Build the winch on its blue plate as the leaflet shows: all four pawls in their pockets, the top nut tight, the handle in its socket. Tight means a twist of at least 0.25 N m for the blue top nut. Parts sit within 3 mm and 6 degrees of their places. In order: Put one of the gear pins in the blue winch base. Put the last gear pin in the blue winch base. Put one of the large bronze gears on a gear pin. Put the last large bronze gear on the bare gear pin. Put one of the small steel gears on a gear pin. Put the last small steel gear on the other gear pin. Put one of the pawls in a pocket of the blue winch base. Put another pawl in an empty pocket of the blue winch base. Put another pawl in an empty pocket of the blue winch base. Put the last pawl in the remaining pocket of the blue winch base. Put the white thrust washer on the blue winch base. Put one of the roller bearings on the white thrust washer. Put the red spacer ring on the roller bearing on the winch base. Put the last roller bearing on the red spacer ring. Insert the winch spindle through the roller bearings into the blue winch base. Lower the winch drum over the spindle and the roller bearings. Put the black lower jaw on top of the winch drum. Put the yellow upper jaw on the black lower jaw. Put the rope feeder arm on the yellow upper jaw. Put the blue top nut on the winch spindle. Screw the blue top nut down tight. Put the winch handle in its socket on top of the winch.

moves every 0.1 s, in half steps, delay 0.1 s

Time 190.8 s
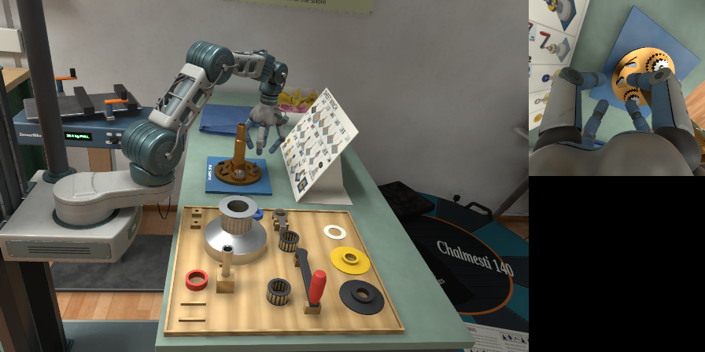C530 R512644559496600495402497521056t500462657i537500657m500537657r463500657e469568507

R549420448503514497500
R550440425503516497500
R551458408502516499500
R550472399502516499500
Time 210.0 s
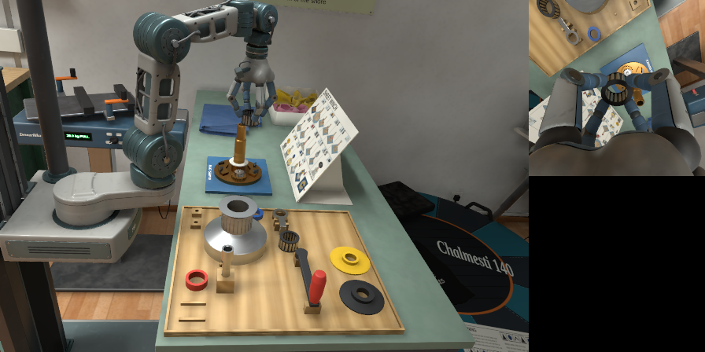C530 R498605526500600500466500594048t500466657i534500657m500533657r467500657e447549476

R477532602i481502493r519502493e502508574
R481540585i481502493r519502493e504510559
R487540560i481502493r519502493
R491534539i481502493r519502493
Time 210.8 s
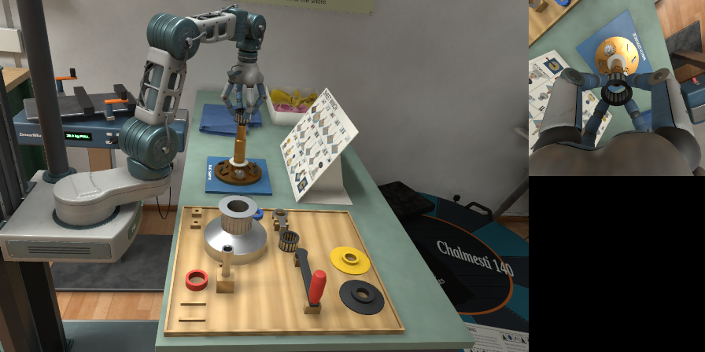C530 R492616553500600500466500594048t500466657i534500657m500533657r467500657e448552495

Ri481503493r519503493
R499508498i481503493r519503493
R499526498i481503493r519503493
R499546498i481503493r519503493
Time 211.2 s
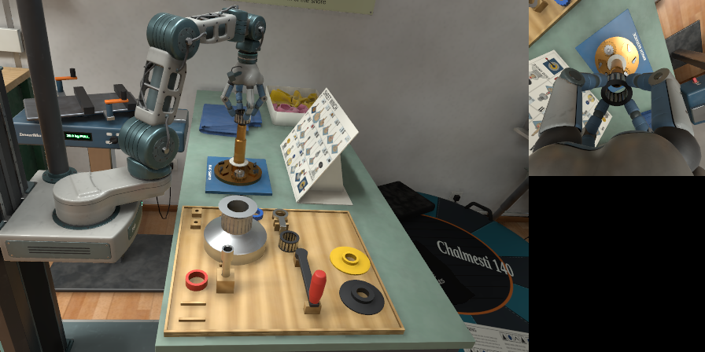C530 R492617553500600500466500594048t500466657i534500657m500533657r467500657e448552495

R501562497i481503493r519503493
R502562499i481503493r519503493
R500550500i481503493r519503493
R498542501i481503493r519503493
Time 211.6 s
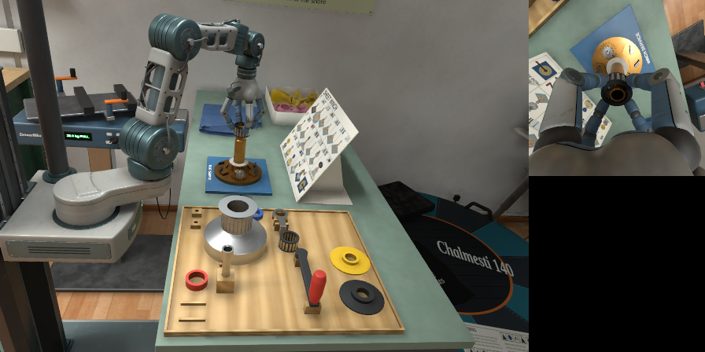C530 R492629552500600500466500594048t500466657i534500657m500533657r467500657e449552495

R497542499i481503492m499483493r519503492
R499554498i481503492m499483493r519503492
R500570500i481503493r519503493
R500572500i481503493m499483494r519503493
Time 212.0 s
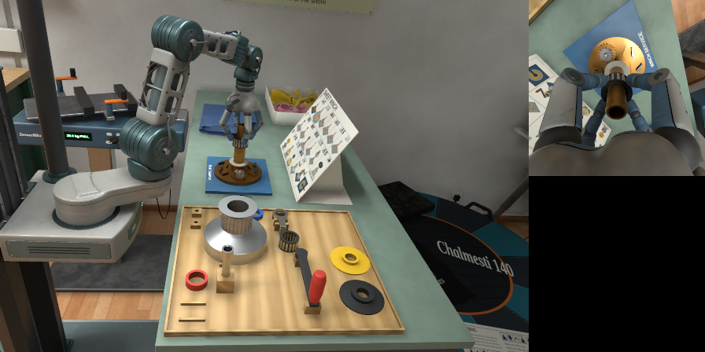C530 R492640552500600500466500594048t500466657i534500657m500533657r467500657e451553496

R500558500i481503493m499483494r519503493
R501536497i481503493m499483494r519503493
R499516498i481503493m499483493r519503492
Ri481503493m499483493r519503492
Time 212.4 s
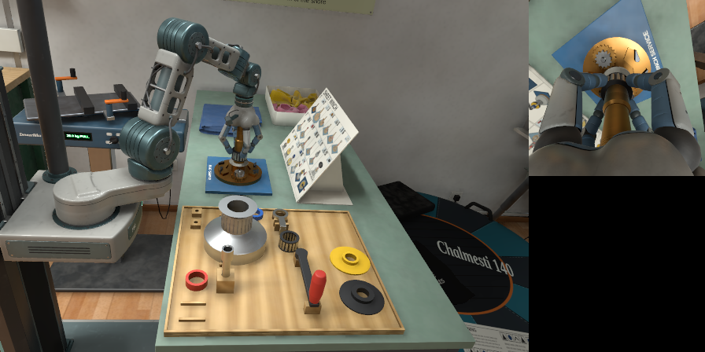C530 R492651552500600500466500594048t500466657i534500657m500533657r467500657e453555499

Ri481503493m499483493r519503492
R500498500i481503493r519503493
Rt500509497i486503495m499487495r514503495
Rt500503499i495501498m500496498r505501498
Rt500499500i501500500m500501500r499500500
Rt500497500i503500500m500503500r497500500
Rt500496500i504500500m500504500r496500500
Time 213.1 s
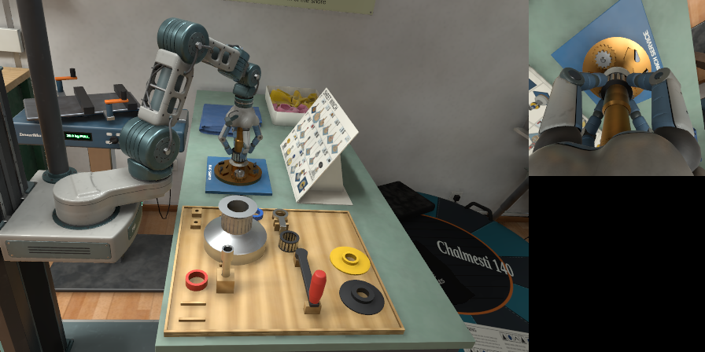C530 R492651552500600500466500594051t500464657i535500657m500534657r466500658e453555500

hold
Rm500503500r497500500
Rr498500500
Ri501500500r498500500
Rm500501500
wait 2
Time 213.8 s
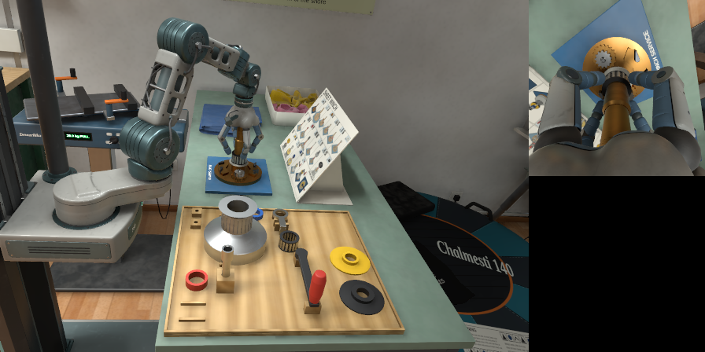C530 R492651552500600500466500594059t500461657i539500658m500539657r461500658e453555499

Re496498506
Re487496515
Re480496520
Re477498521
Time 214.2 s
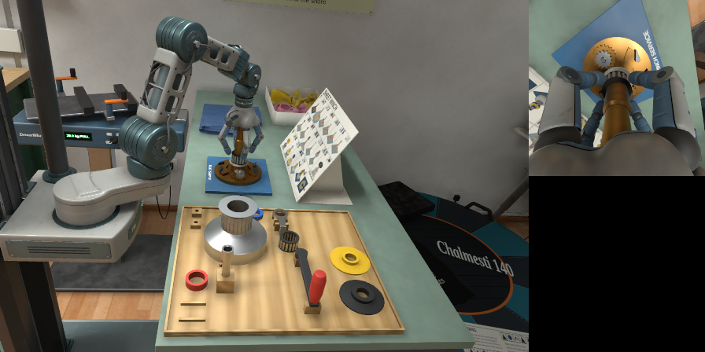C530 R492651553500600500466500594059t500461657i539500658m500539657r460500658e451554502

Re477498523
Re476500524
R500500500e476500524
Re476502524
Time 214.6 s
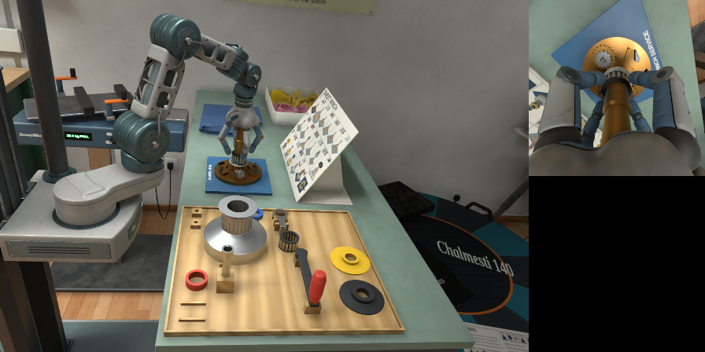C530 R492651552500600500466500594059t500461657i539500658m500539657r460500658e447554505

Re477504523
Re477506523
Re477506523
Re478508520
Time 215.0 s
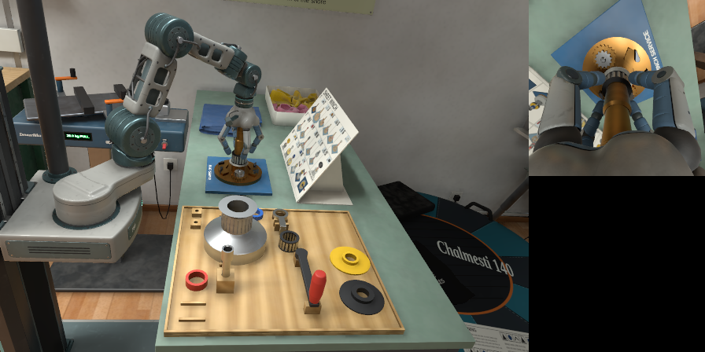C530 R492651552500600500466500594059t500461657i539500658m500539657r460500658e441555511

Re480510520
Re480512520
Re481512517
Re482512514
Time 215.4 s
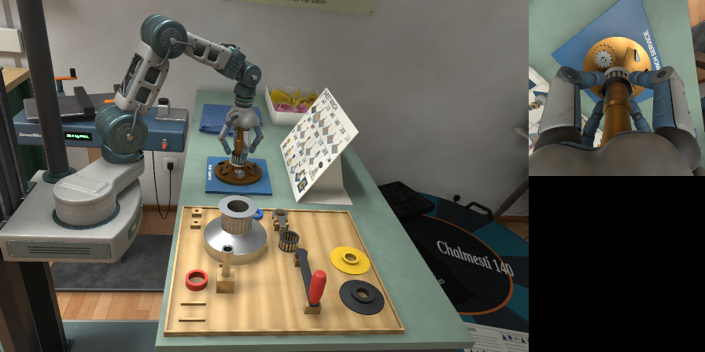C530 R492651552500600500466500594059t500461657i539500658m500539657r460500658e438556514

R500478500
R500452500
R500426500
R499414498e483490490
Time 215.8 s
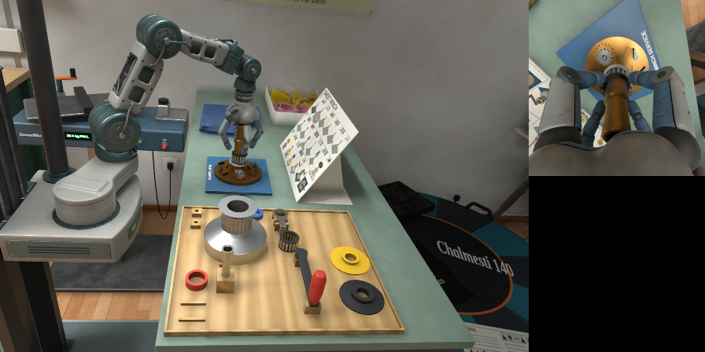C530 R492642553500600500466500594059t500461657i539500658m500539657r460500658e434556514

R500408500e485492491
R499406498e492492491
R494412485499504503500e488488483
R485420465499510503500e478484475
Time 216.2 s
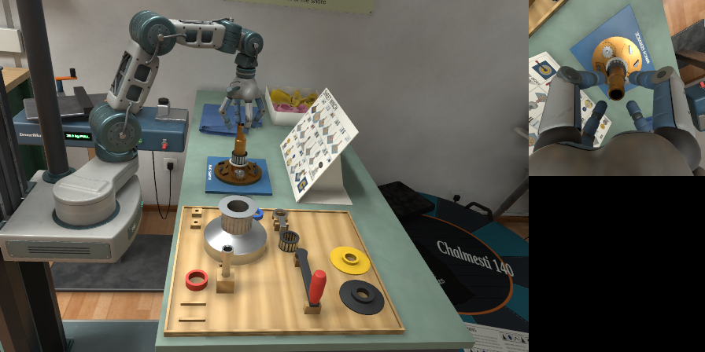C530 R492625552501600500466500594059t500461657i539500658m500539657r460500658e432555512

R468444438500516500500e455480463
R455468413500522500500e433478453
R447490399500528500500
R445504395499530503500
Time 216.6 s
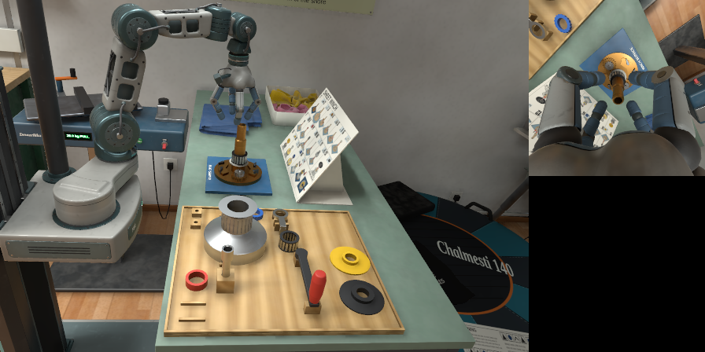C530 R483615535501600501481499598059t500461657i539500658m500539657r460500658e418550502

R450516395499528503500
R455522393498528501500
R459524391498530501500
R462526390496530502500
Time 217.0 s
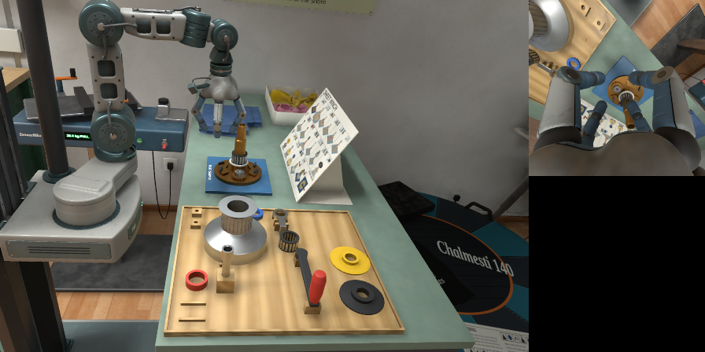C530 R473619514501600501502499600059t500461657i539500658m500539657r460500658e403549495

R469528389496530502500
R472530388498528501500
R474532387499528503500e482504523
R477532388498530501500e499502529
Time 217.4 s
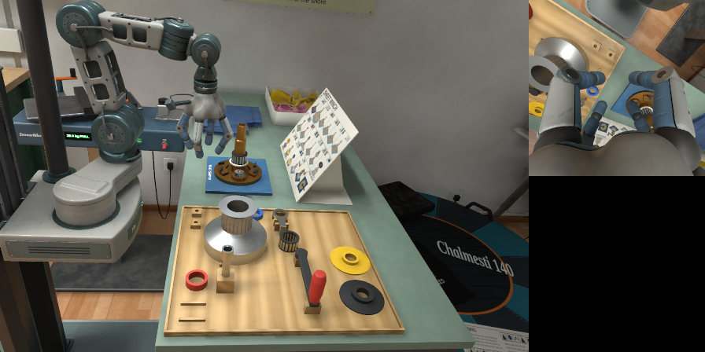C530 R467625491501600501522498598059t500461657i539500658m500539657r460500658e395550498

R477534388496530502500
R481536388496530502500
R485538386498530501500
R488540387498530501500
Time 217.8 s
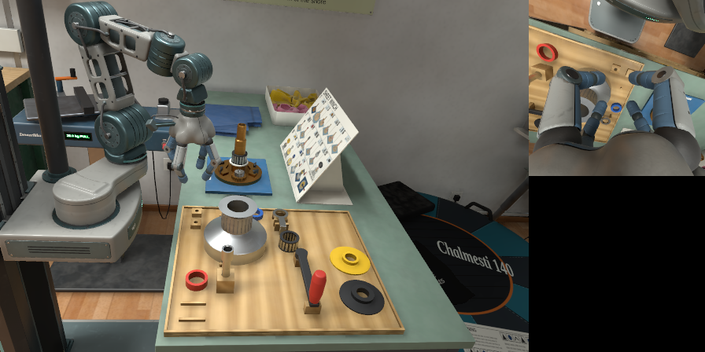C530 R463631471500600501540499592059t500461657i539500658m500539657r460500658e399551502

R493544390498530501500
R500548391496530502500
R508556394496530502500
R514560398498530501500
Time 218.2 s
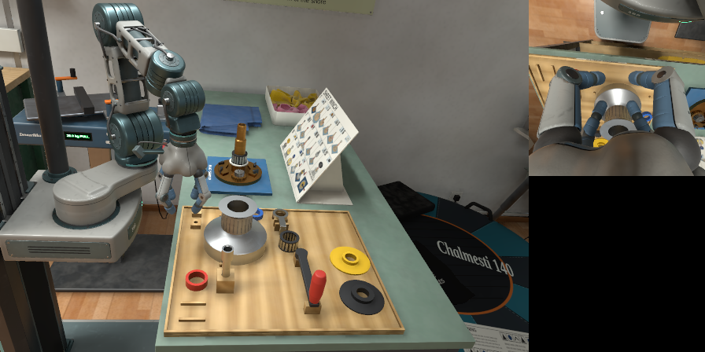C530 R462640449500600501558499581059t500461657i539500658m500539657r460500658e415549500

R525566404498530501500
R535570410497530499500
R540572423497528499500
R542568438497524499500
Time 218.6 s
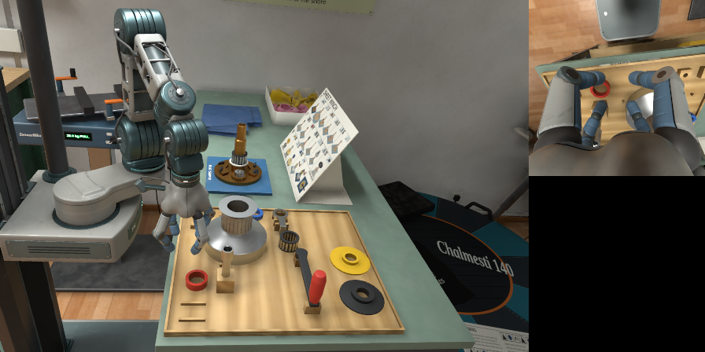C530 R467654430499600501574500567059t500461657i540500658m500539657r460500658e432548482

R541556454497518499500e550522430
R532542468497512499500e535520452
R518526486499508498500e517512475
R508510492
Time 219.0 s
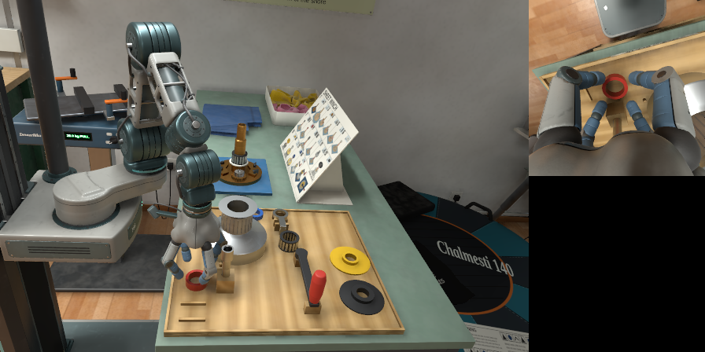C530 R475665421499600501582500558059t500461657i540500658m500539657r460500658e444552465

hold
hold
hold
R502516499
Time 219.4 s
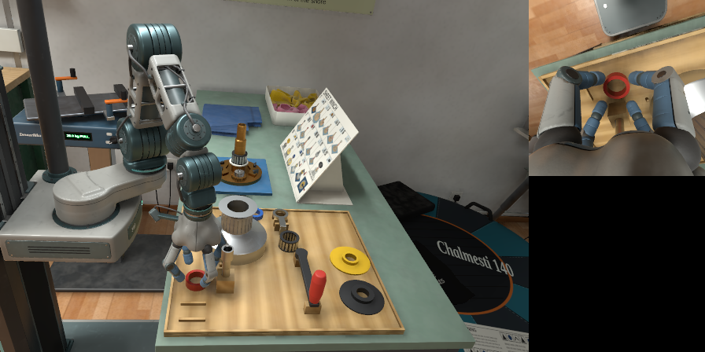C530 R475665421500600501582500557059t500461657i540500658m500539657r460500658e444552465

R502528499
R502530499
R502522499
R500512500
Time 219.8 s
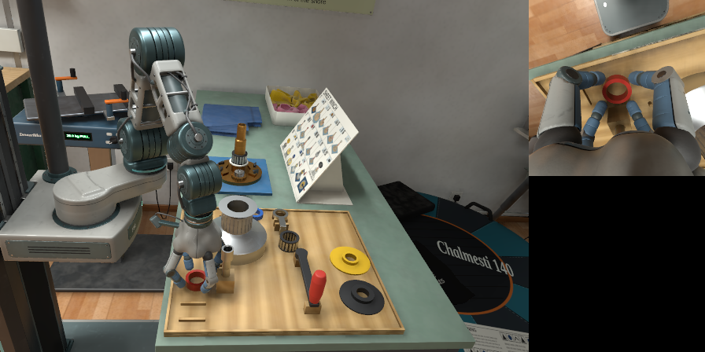C530 R475670421500600501582500557059t500461657i540500658m500539657r460500658e446554463

R500504500
hold
Rt500504500i495500500m500496500r505500500
hold
Rt500504500i495500500r505500500
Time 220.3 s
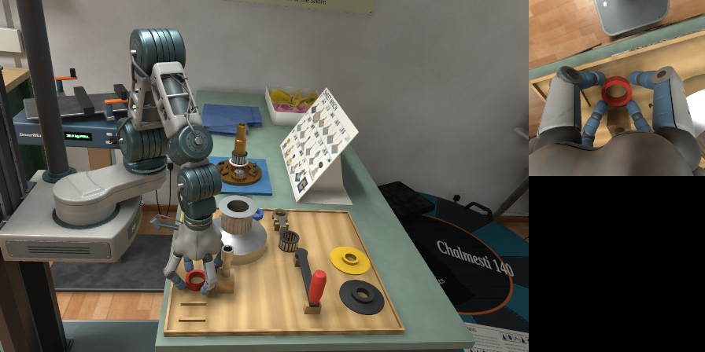C530 R475671421500600501582500557058t500462657i539500658m500539657r461500658e446554462

Rt500504500i495500500m500496500r505500500
Rt500504500i495500500m500496500r505500500
Rt500505500i498500500r505500500
Rt500502500i496500499r504500499
Rt500506498i489500496m500491497r511500496
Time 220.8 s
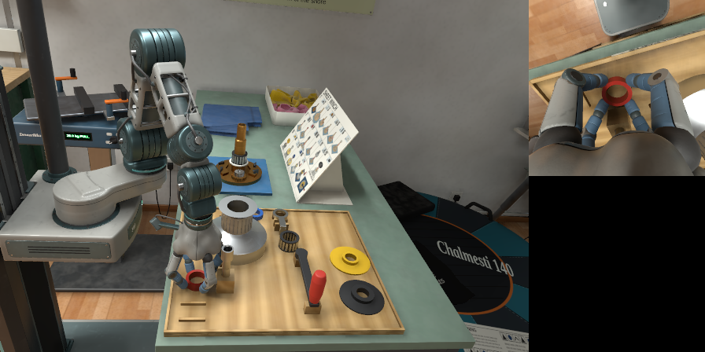C530 R475671421500600501582500557047t500467658i533500658m500533657r467500658e446554462

Rt500510496i482500493m500484494r517500493
Rt500512495i480500492m500482493r520500492
Rr519500492
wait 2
R501478502
R500454504
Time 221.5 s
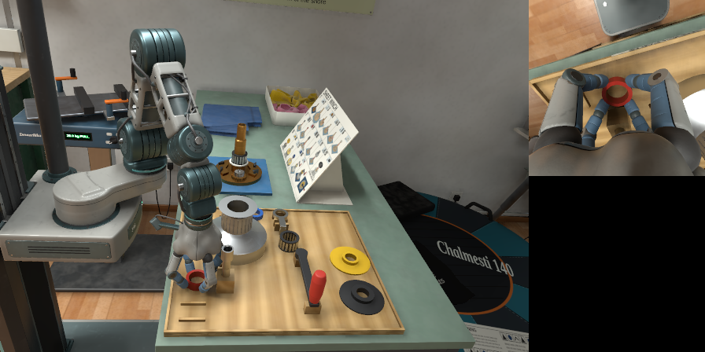C530 R475670421500600501582500557045t500468657i532500657m500533657r468500657e446554462

R498434514
R495426528
R492418545
R491414559
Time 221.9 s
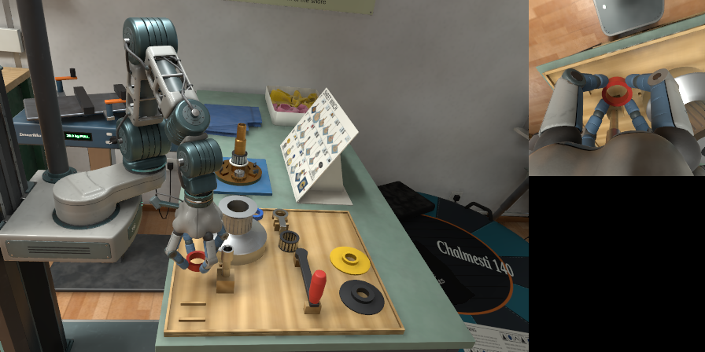C530 R475656425500600500582500557045t500468657i532500657m500533657r468500657e441550471

R490414572
R492420580
R496430589
R501440596
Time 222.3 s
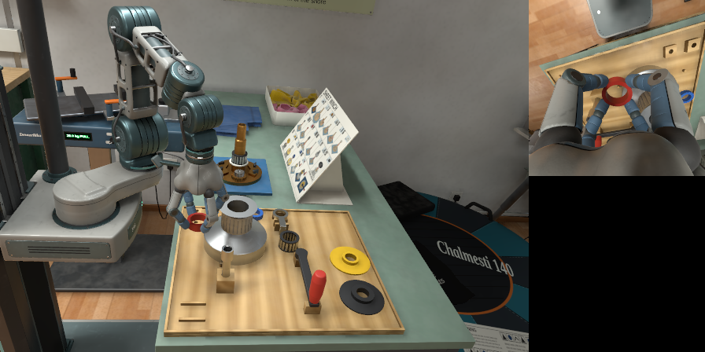C530 R473639440500600500582500557045t500468657i532500657m500533657r468500657e428548487

R506450602
R509456605
R510460607
R511464609
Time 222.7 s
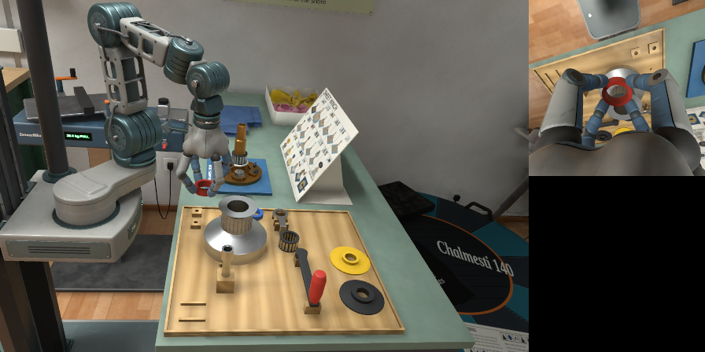C530 R474628464500600500582500557045t500468657i532500657m500533657r468500657e412549497

R513466608
R515470609
R518472610
R516474611
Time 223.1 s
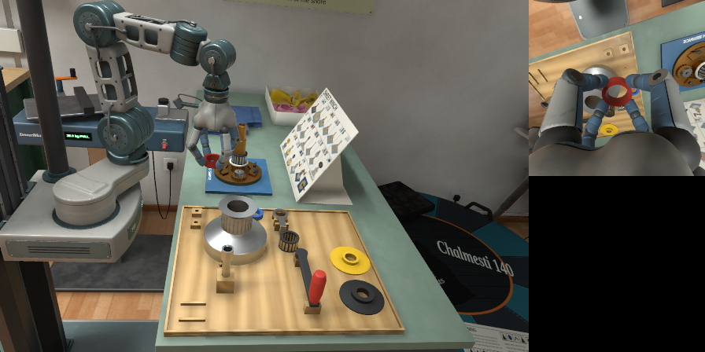C530 R477621486500600500582500557045t500468657i532500657m500533657r468500657e406549496

R517476613
R519478612
R519480612
R521482611e536502521
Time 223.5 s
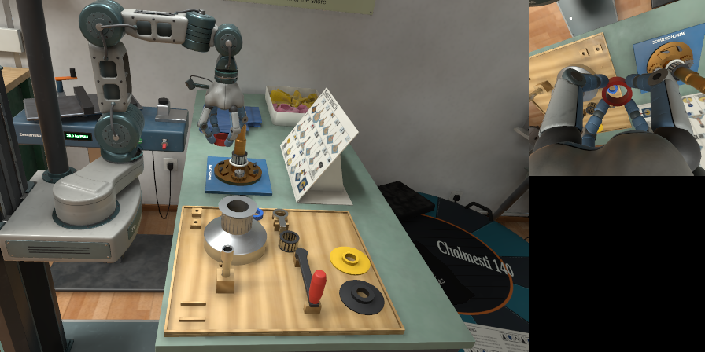C530 R481616509500600500582500557045t500468657i532500657m500533657r468500657e410548495

R521484613
R522488615
R524494614
R527500611
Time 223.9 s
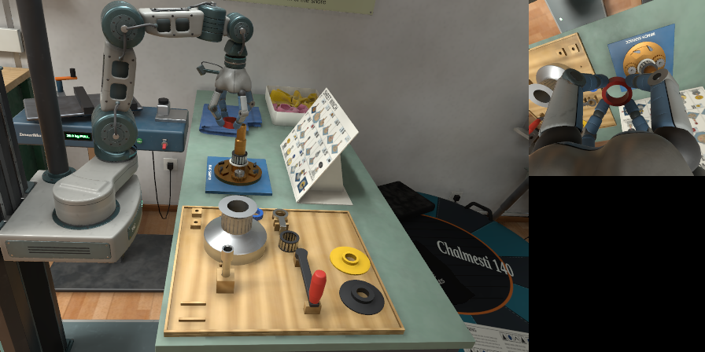C530 R485613529500600500582500557045t500468657i532500657m500533657r468500657e417549500

R525510602
R528522588
R525530561
R521530537
